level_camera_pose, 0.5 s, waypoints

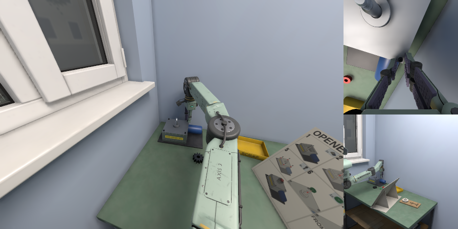R 113 432 665, 2 100 6, -15 -5 99, 16. Base. Camera 535, 0 51 86, 100 0 0
R528608416502600506485495599016 B500500500

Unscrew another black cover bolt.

R528608415502600506576495564007
